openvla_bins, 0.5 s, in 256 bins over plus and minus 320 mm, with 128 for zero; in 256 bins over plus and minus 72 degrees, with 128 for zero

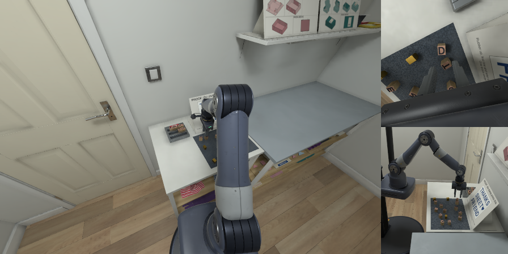R 99 35 855, 0 70 71, -26 -69 68, 34. Base. Camera 702, 0 -71 -70

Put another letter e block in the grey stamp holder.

176 142 118 128 138 138 78 128 128 128
